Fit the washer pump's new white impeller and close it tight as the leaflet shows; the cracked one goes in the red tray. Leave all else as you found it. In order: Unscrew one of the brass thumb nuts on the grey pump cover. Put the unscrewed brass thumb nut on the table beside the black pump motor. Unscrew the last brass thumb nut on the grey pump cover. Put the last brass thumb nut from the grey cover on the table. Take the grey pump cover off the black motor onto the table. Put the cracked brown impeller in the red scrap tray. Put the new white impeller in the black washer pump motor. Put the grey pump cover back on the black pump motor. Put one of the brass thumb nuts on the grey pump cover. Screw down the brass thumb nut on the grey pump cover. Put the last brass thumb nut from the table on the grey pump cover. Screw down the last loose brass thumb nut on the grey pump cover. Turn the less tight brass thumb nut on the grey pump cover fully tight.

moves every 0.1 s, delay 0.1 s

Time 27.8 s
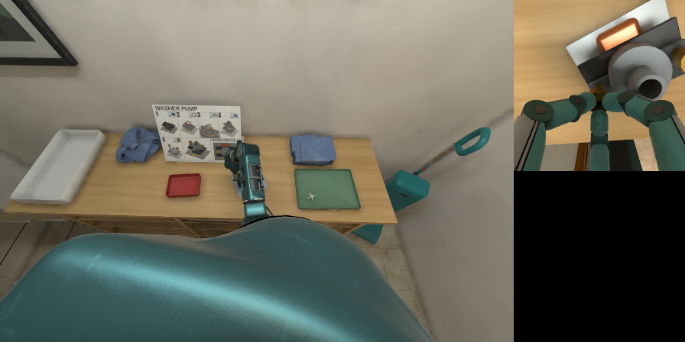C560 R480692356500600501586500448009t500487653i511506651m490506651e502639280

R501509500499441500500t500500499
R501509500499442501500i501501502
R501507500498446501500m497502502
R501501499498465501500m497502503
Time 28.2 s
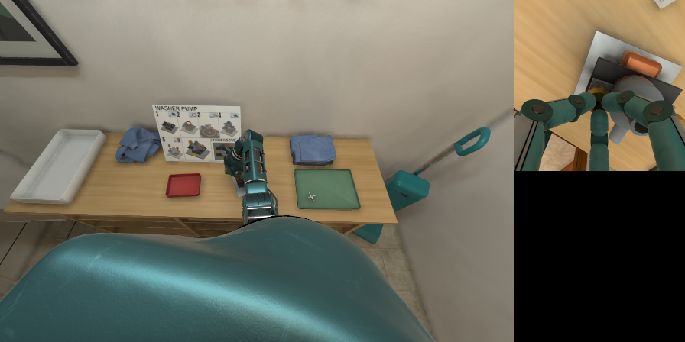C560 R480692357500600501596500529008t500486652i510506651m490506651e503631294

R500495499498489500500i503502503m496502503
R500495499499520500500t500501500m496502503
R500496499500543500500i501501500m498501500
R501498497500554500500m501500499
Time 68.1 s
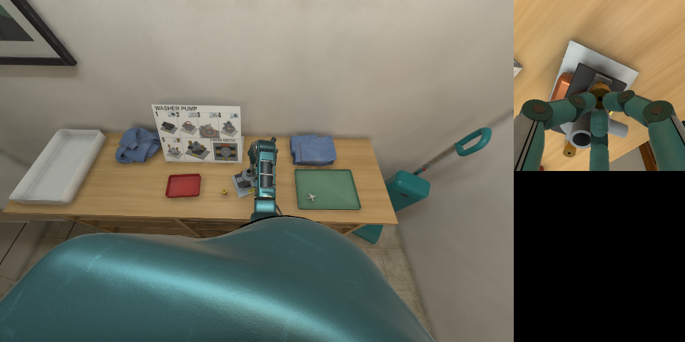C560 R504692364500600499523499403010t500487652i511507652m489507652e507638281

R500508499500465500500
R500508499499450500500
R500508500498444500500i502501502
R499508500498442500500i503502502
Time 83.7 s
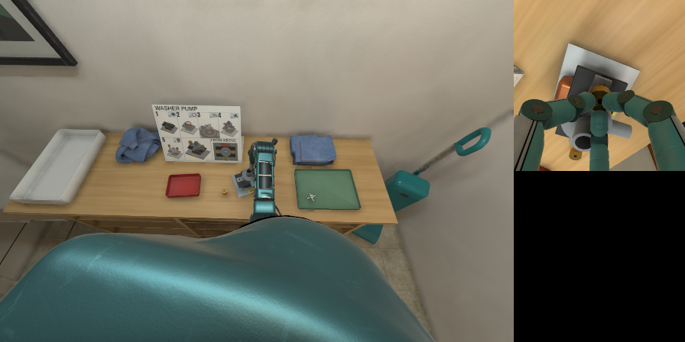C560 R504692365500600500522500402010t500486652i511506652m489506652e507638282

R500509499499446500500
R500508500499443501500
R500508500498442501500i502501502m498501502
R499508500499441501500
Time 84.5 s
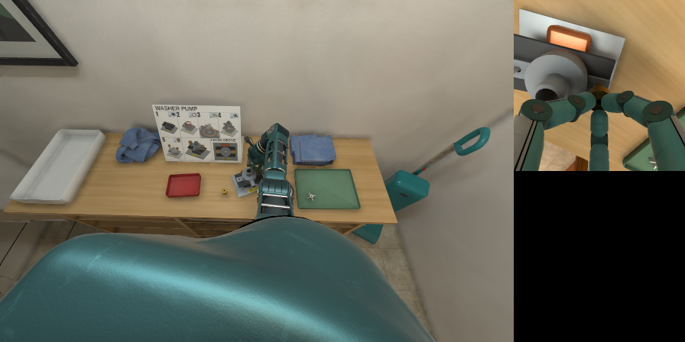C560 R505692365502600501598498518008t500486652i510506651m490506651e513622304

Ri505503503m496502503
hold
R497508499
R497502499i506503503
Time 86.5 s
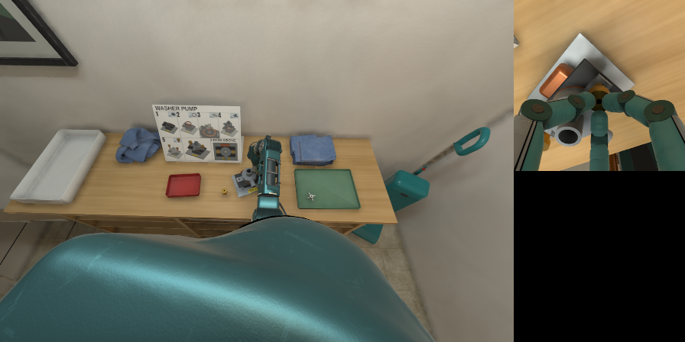C560 R504692365501600500555500416010t500486652i511506651m488507653e510636286

R499508500499442501500
R499508500499441501500i502501503m501499500
R498508500498443501500
R498503500498461502500i503502503m501499499
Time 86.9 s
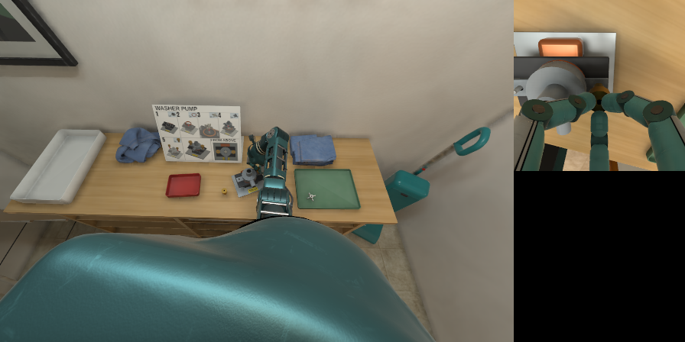C560 R505692365502600501599498484010t500486652i510506651m488507653e513627299

R497496499
R497495499499514501500
R498496499499539500500
R500498497500553501500i500500499
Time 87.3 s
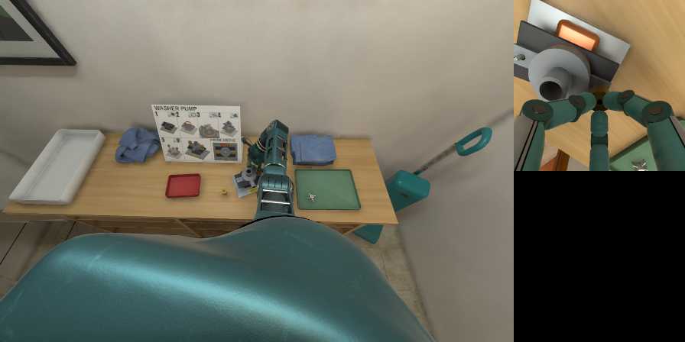C560 R504691364501600500597499525011t500487652i512507654m488507652e513623302

R500499498501556501500
R500500499500557500500i499499498
R499500500500557500500
R499501500501556500500m500500501
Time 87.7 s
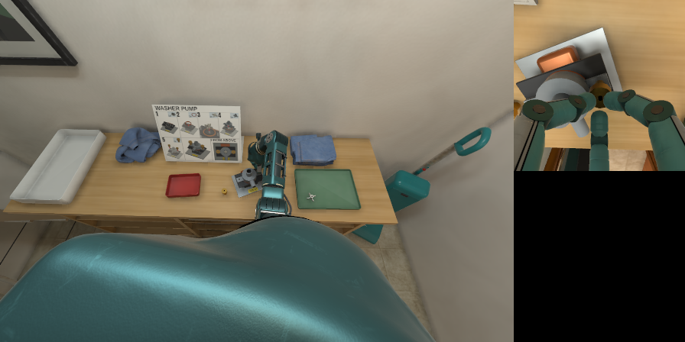C560 R504690364501600499582499442010t500487652i512507653m489507652e511634289

R499501500501553500500
R499504500501538500500
R499511500
R500512499500488499500
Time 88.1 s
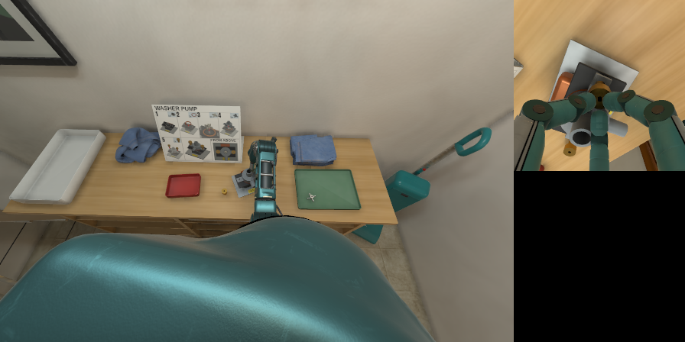C560 R504691364500600500523500403010t500487652i512507652m488507653e507638281

R500508499499463499500
R501508499498448500500i501501502
R501508500498443500500
R501508500499442500500
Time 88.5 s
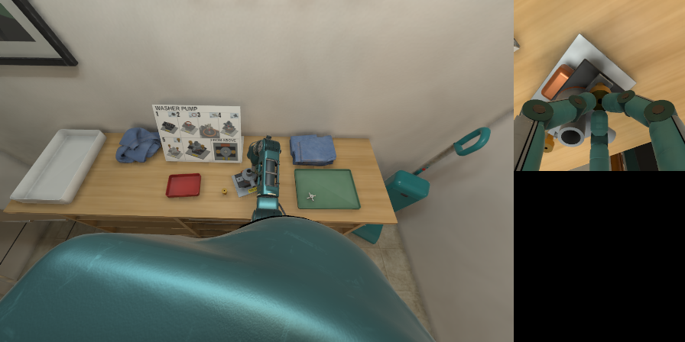C560 R504692365501600500560500420009t500487652i511506651m489507653e510636285

R500508500499442501500i502501503
R500508501499442501500t500499501
R499508501498442501500
R498504500498456501500i504502503
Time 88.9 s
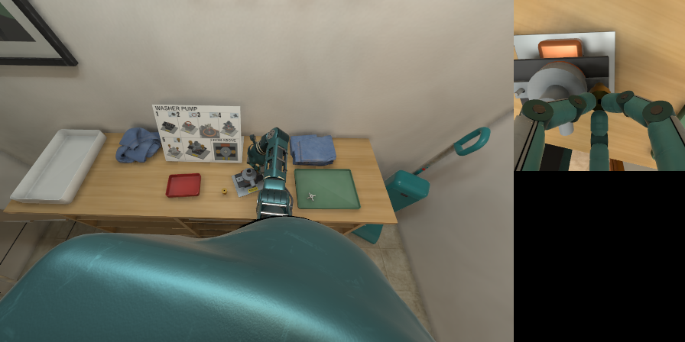C560 R505692365502600501600499490009t500487652i510506651m488507653e513627299

R498497500498479501500m500500499
R498495500499508501500i505503503
R498496500500535501500
R499498497500551501500i500500499
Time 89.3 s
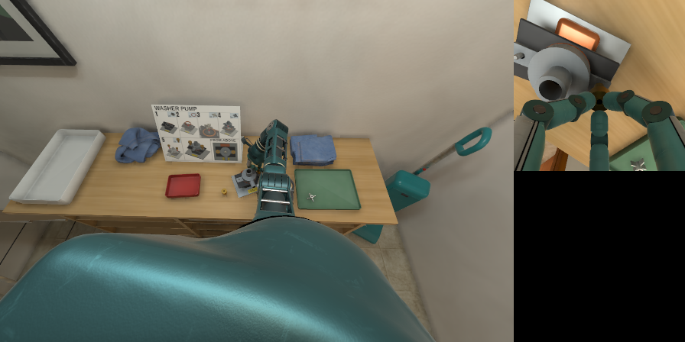C560 R504691364501600500598499521011t500486653i513507654m488507652e513622302

R500498497500556501500i498499499m500500501
R500499499500556500500
R499501500500557500500t500501499i499499499
R499501501501557500500
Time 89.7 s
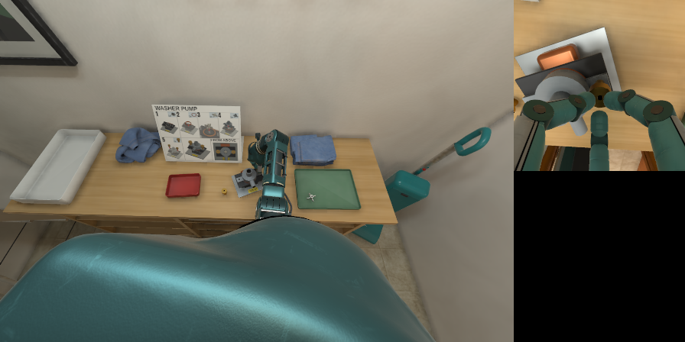C560 R504690364500600499584499446011t500486653i512507653m488507653e511633290

R499501500501556499500
R499504500501542499500
R500510499501519500500
R500511499500491500500
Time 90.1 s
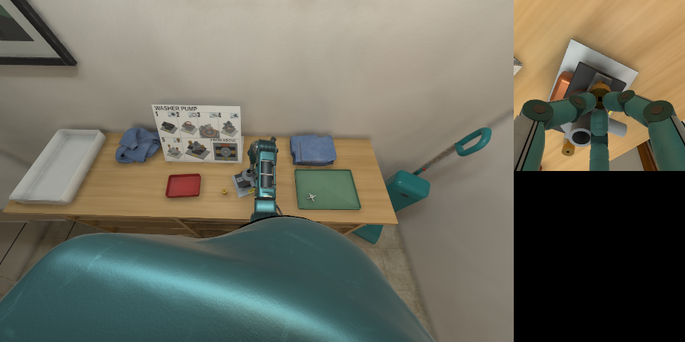C560 R504691364500600499529499404010t500487652i511507652m488507653e507638281

R500509499499465500500
R500508499498449499500
R500508500499444500500i502501502
R500508500499442501500
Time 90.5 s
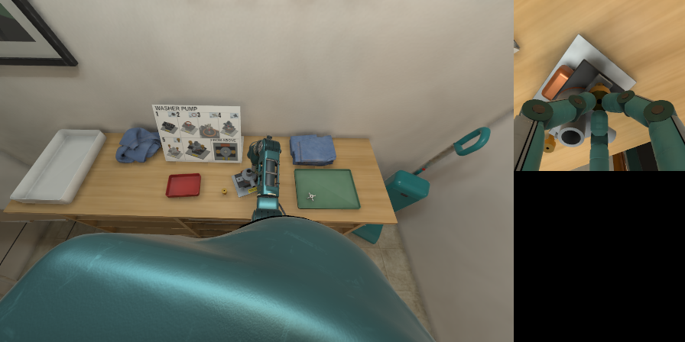C560 R504692365500600500550500413009t500487652i511506651m489507653e509636285

R500508500499442501500
R499508500499441501500t500500501i502501503
R499508500498442501500i503502503
R498508500498454501500
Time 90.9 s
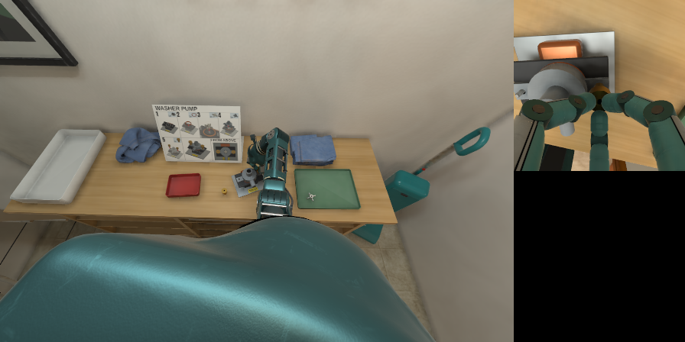C560 R504692365501600501597499478009t500487652i510506651m488507652e513628298

R497508500498476501500i504502503
hold
hold
R498502499t500499500i505503504m501500499
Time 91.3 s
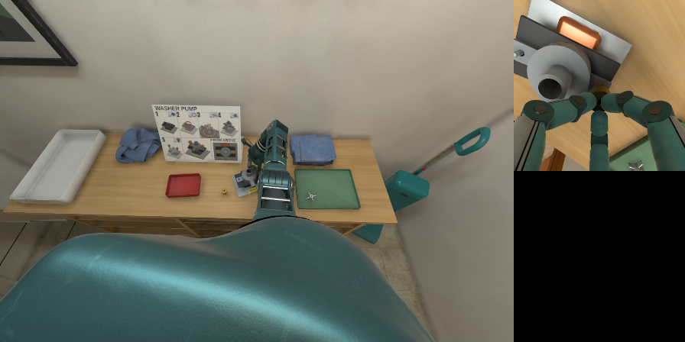C560 R504692365501600500596499529009t500487653i510506651m488507653e513619307

R498496499499503501500
R498495500500522501500i506503504
R499497500500543500500i503502501
R500499498500554500500i499499499
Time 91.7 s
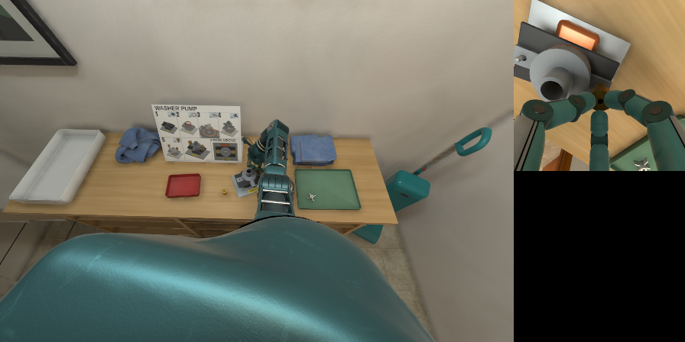C560 R504691364501600500599499516012t500486653i514508655m489507652e514623301

R500499498501557500500i497498498m500500501
R499500498501557500500i497498498
R499500500500556500500
R499501501500556500500
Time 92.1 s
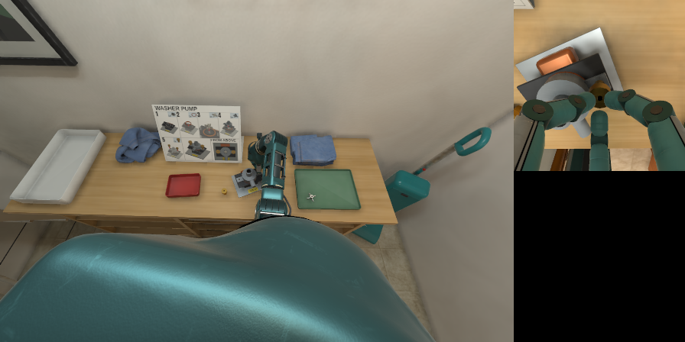C560 R504690364501600499579499439011t500486653i512507654m488507653e511634288

R499502500501553500500
R499507499501534500500
R499511500501509500500
R500510499500480499500
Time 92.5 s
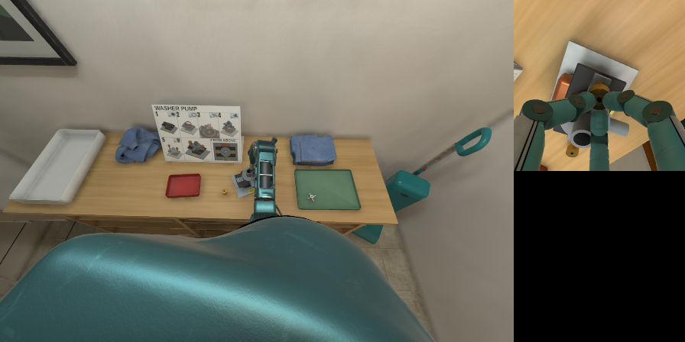C560 R504691364500600500521500402010t500486653i512507653m489507653e507638281

R500509499499457500500
R499509500498446500500i502501501
R499509500498442500500t500501499m500500499
R499509500499442501500t500501500i502501502
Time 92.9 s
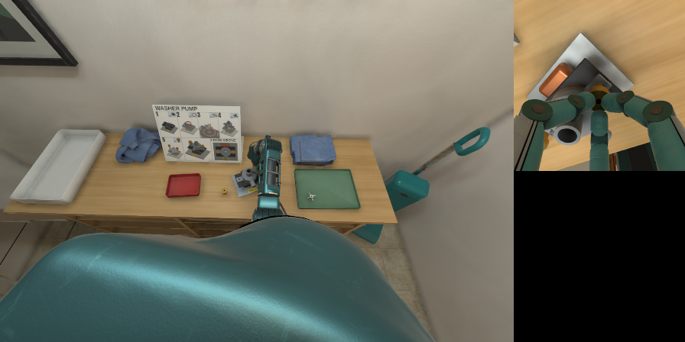C560 R504692365501600500564499423010t500486653i510506651m488507653e510636286

R499508500499442501500t500501500i503502502
R499508500498441501500
R498507500498444501500i504502503
R498502499498463501500
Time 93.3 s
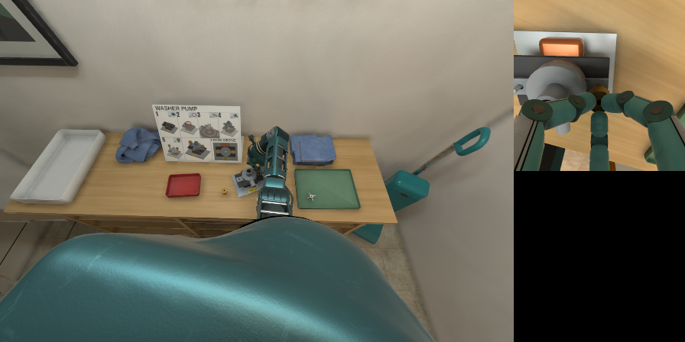C560 R505692365502600501600498497010t500487652i510506651m487507652e513626300

R498496499498487501500
R498495499499517501500i505503503m502499500
R499496499500541501500i503502502
R499498497500553501500i499500499m500500501
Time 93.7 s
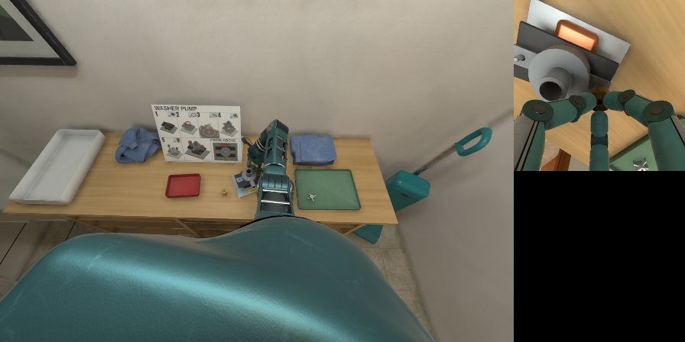C560 R504691364501600500599499517011t500487652i513508654m488507652e513623301

R499498498500556500500
R499500499500557500500i498499498
R499501500501557500500
R499501500501556500500m500500499
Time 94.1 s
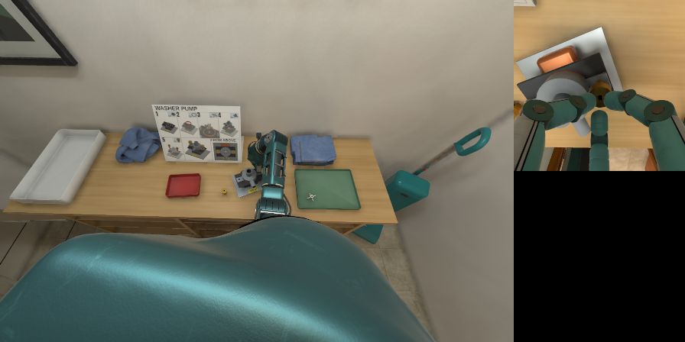C560 R504690364501600499580499440011t500487652i512507653m488507653e511634289

R499501500501554500500
R500506500501536500500
R500511500500511500500
R500511499499482499500
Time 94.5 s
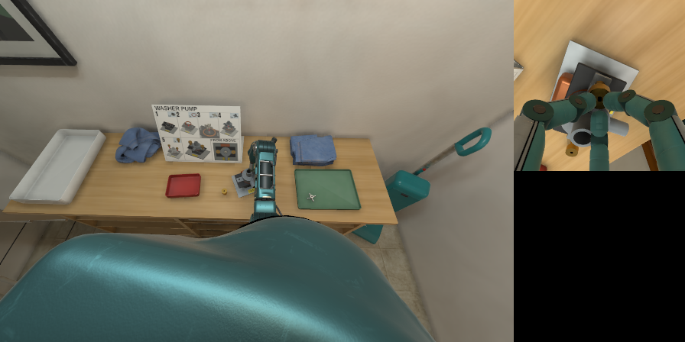C560 R504691364500600500525500403010t500487652i512507652m488507652e507638281

R500509498499459499500t500499501i500500501
R500509498498447500500t500498501
R501509499498443500500
R500509499498442500500t500497502
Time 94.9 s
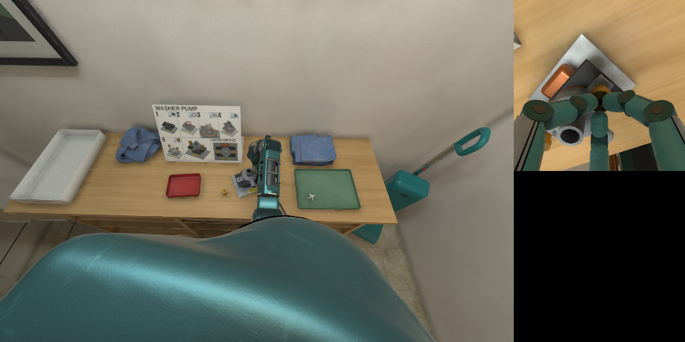C560 R504692365501600501555500416009t500488651i511506651m488507652e510636286

R500509499498442500500i501501502m502499500
R500509499498442501500t500496502i502501502
R500508499498443501500t500495503
R500503499498461501500
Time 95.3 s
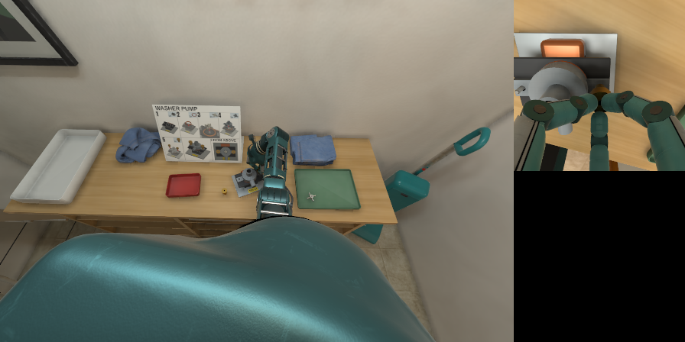C560 R504692365501600501600499495009t500489651i510506652m487508653e513627299

R499497499t500495503i503502502m503498499
R499495500499514500500t500494503i504502502
R499496500500539500500t500499500m504498499
R500498497500553500500t500502499i500500499m501499500
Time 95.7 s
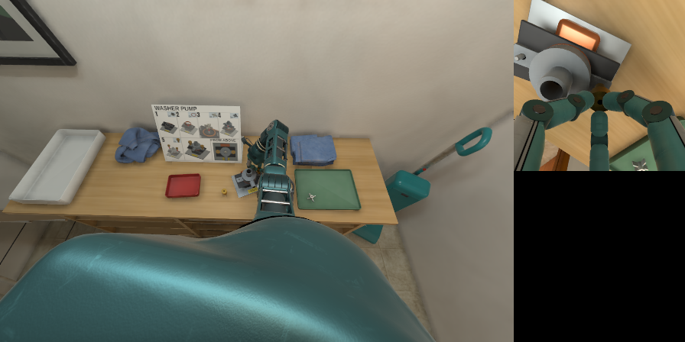C560 R504691364501600500598499519013t500484654i512507653m488507653e513623301

R500499497500557501500t500503498m499500500
R499499499501557501500
R499500500501556500500
R499501500500556499500
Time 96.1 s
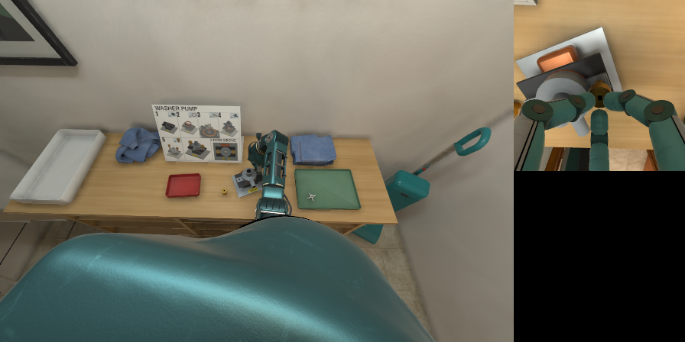C560 R504690364500600500581500442010t500486652i512507652m489506652e511634289

R499501500500555500500
R499505500501538500500
R500511500
R500511500500485499500
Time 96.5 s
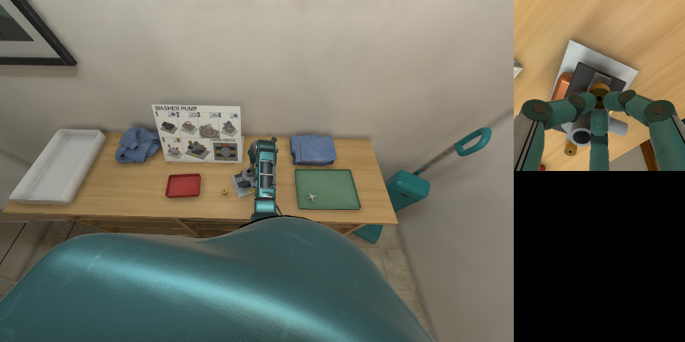C560 R504691364500600499526500403010t500487652i512507652m489506652e507638281

R500508499499461500500i500500501
R500508499498447500500
R500508500499443500500i501500502
R499508500499442501500
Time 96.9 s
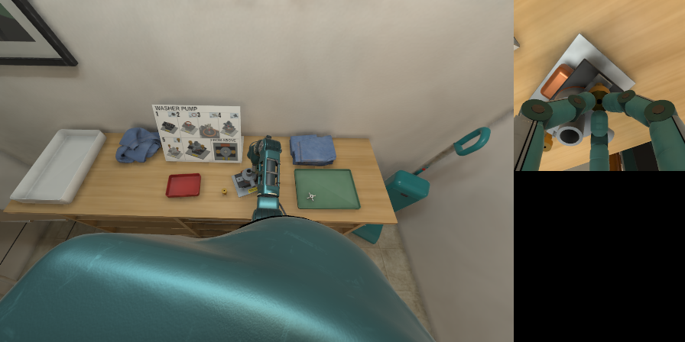C560 R504692365501600500553500415010t500486652i511506651m488507652e509636286

R499508500499442501500
R499508500498442501500i502501503
R499508500498442501500t500501501
R498508500498458502500
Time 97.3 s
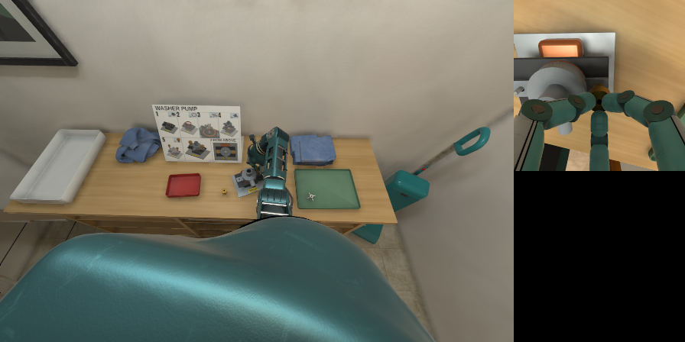C560 R504692365502600501600498492010t500486652i510506651m488507652e513627299

R497508499498481502500i503502503
Ri504502503
hold
Ri505503504
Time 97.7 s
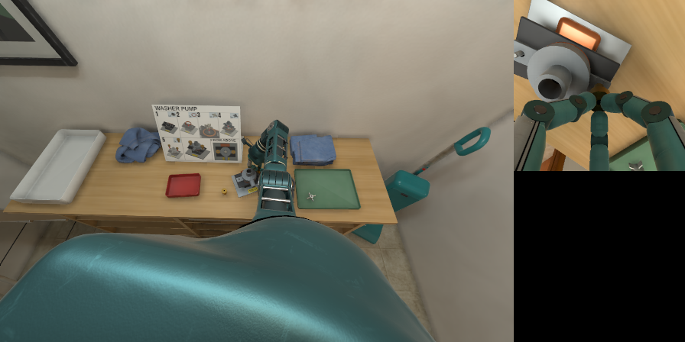C560 R504692365500600501596500529009t500487653i509505652m487507653e514620306

R497504499499499500500m502499499
R498497499t500500499i506503503
R498496499499515500500i506504503
R499497500500538500500
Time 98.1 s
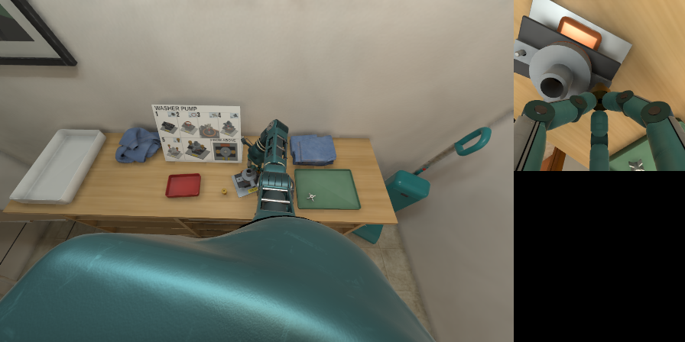C560 R504691364501600500596499527011t500487653i513507654m489507652e513621305

R499499498500552501500i499499499
R500498498500556501500i497498498m500500501
R500499498500557500500
R499500499501557500500
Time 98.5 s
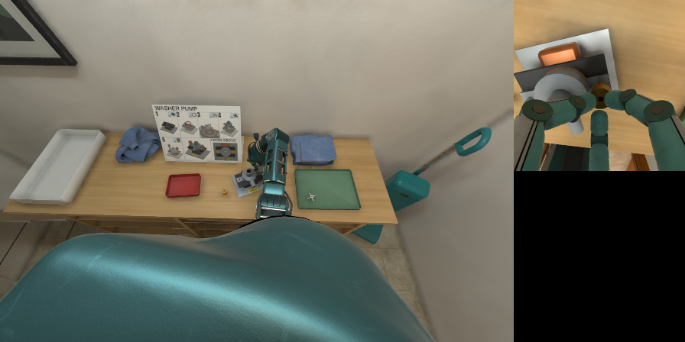C560 R504690364500600499588499453011t500487652i513507654m489506653e512631293

R499501500501556500500
R499501501501556500500
R499505501501540500500m500500499
R499511500
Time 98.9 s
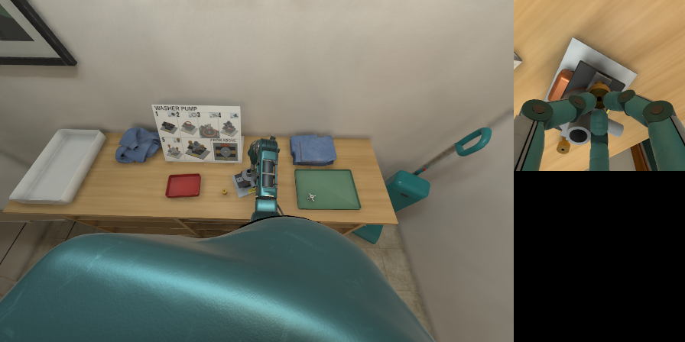C560 R504690364500600499534499406010t500487652i512507653m489506653e508637282

R500511499499488499500
R500510498499463499500
R500509499499448500500m499501501
R500509499498443500500
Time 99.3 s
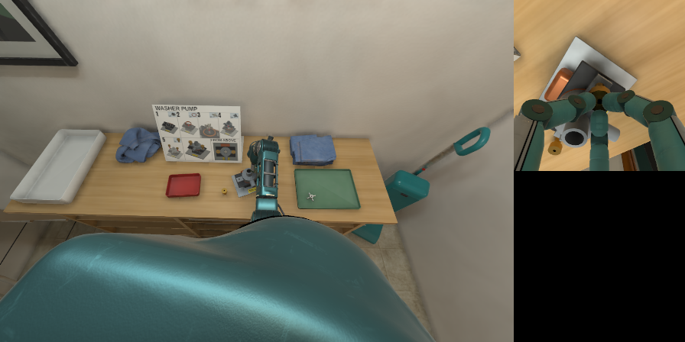C560 R504692365501600501543500410009t500486652i511506652m489506651e508637284

R500509500498442500500m498501502
R499509500499442501500
R499509500499442502500
R499509500498442501500i502501502m497502502
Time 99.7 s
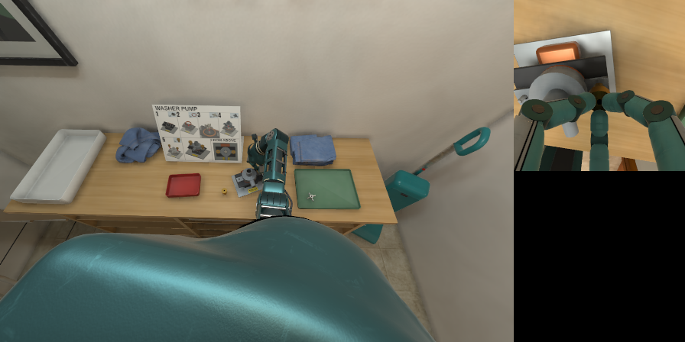C560 R504692365502600501595499470009t500486652i511506651m490506651e512630295

R498504500498456501500
R498498500498478501500m497502503
R498495499499508501500i503502502
R499496499500535501500i503502502
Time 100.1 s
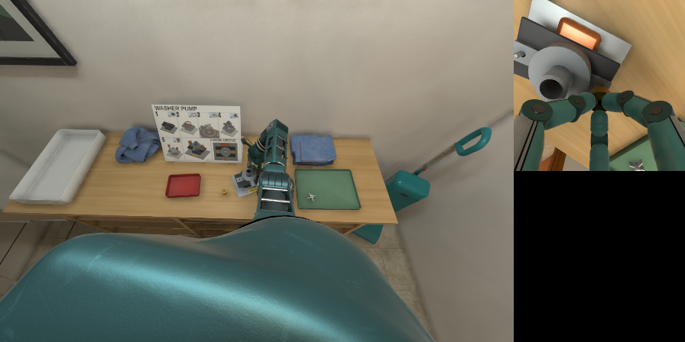C560 R504691364501600500596499527011t500487652i511507653m488507653e513620304

R500498497500551501500i501500500m501500500
R500498497500556500500i499499499m502499498
R499499499500557500500
R499501500501557500500
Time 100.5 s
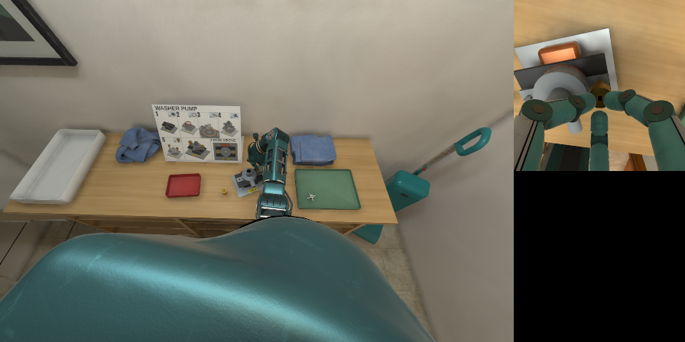C560 R504690364501600499589499455011t500487652i512507653m488507653e512631293

R499501501501556500500
R499501500500556500500
R499504500501542500500
R500510499501519499500
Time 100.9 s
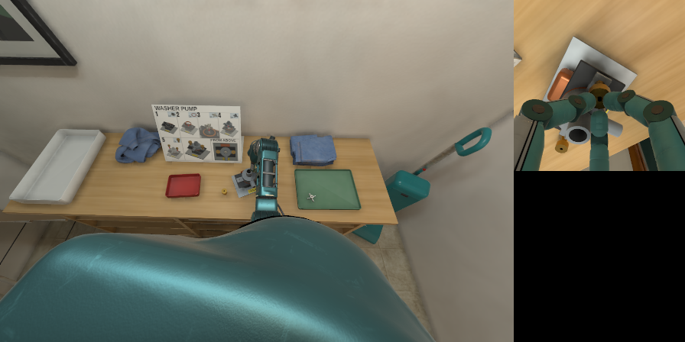C560 R504690364500600499536499407010t500487652i512507653m489507652e508637282

R500511499500491499500
R500509499499465500500
R500508500498450500500t500501500
R499508500498444500500
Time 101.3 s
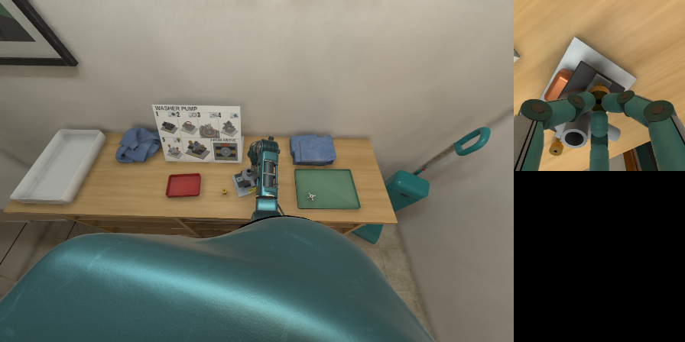C560 R504692365501600501549500413010t500486652i510506651m488507652e508637283

R499508500499442501500i502501502
R499508499499441501500
R499508499498441501500i503502503
R499508499498442501500m502499500
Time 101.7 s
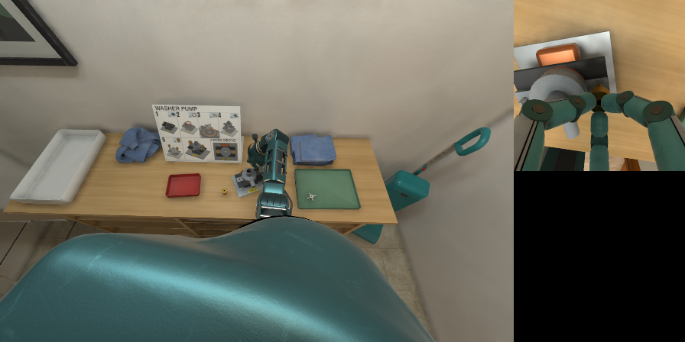C560 R504692365501600501595499468010t500487652i510506651m487507652e512631294

R498504499498454501500i504502503
R498498499498476501500
R498495499499505501500i505503504
R499495499500533501500m502499500
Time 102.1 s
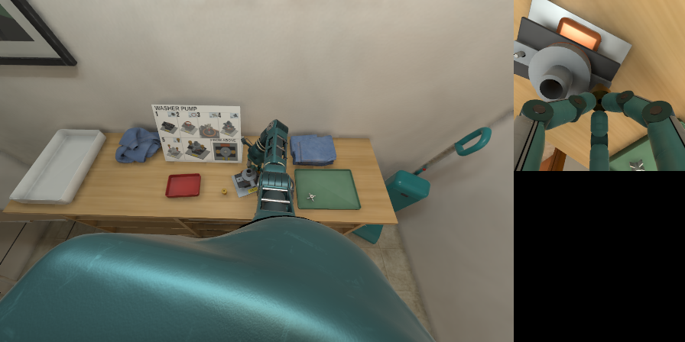C560 R504691364501600500596499527010t500487652i511507653m488507653e513620304

R500497498500550500500i501500500m501500500
R500499497500556500500i498499498
R499500498500556501500m499500500
R499501500500556501500
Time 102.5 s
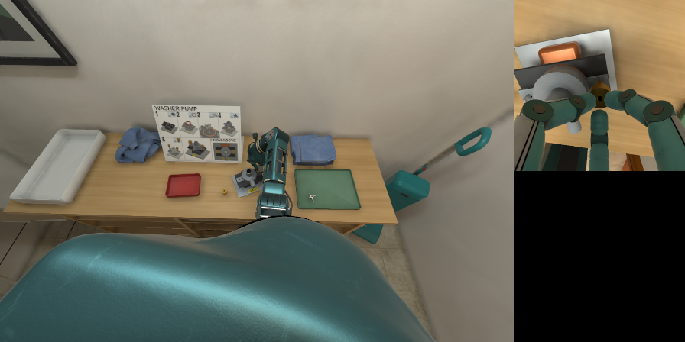C560 R504690364501600500590499456010t500487652i513507653m489506653e512631293

R499501501500557500500
R499500500500557499500
R499503499501544499500
R499510499501522500500
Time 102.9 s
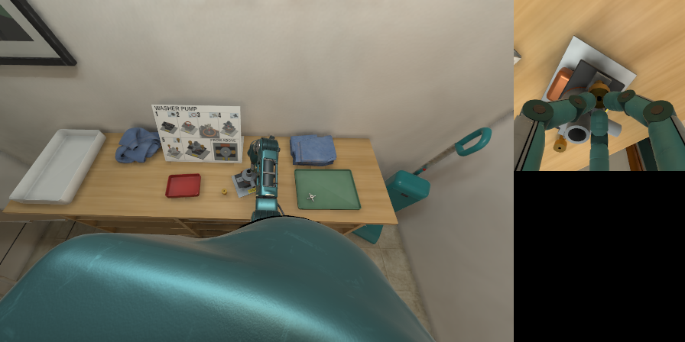C560 R504690364500600499530499405010t500487652i512507653m489507653e508637282

R500512500500494500500
R501509499499467499500
R501509499499450499500t500499501
R500509499498444500500
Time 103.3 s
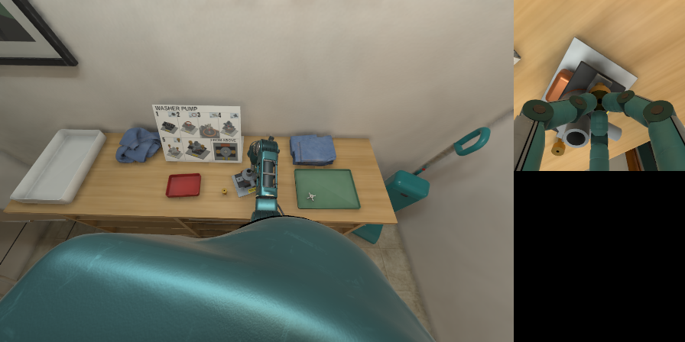C560 R504692365501600501539500408009t500488652i511506652m488507653e508637284

R500509499498442500500t500498501
R500509499498442501500t500497502
R500509499498442501500t500496502
R500509499498442501500i502501502m502499499
